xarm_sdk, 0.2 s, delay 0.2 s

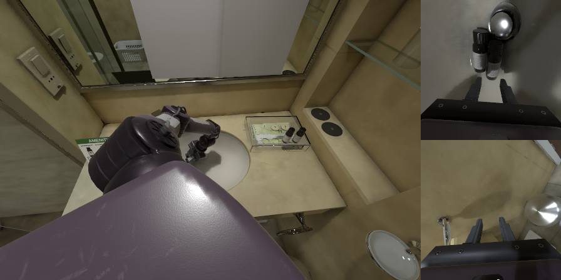R 297 -256 887, 77 -28 -58, -61 -4 -79, 36. L 261 557 669, -44 31 -84, -8 -95 -31, 40. Base. Head 57 52. Camera 93 64 1495, 33 51 -79, 84 -55 0
right.set_servo_cartesian([297.3, -255.6, 887.0, -126.0, -11.6, -102.0])
right.set_gripper_position(276)
left.set_servo_cartesian([260.8, 556.5, 669.2, -159.8, 26.2, 4.7])
left.set_gripper_position(306)
base.move(0.0, 0.0, 0.0)
head.move(56.9, 52.1)

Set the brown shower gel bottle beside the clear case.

right.set_servo_cartesian([297.1, -255.7, 887.0, -126.0, -11.5, -102.0])
left.set_servo_cartesian([247.1, 564.5, 640.9, -160.2, 25.9, 5.0])
base.move(-0.1, 0.0, 0.0)
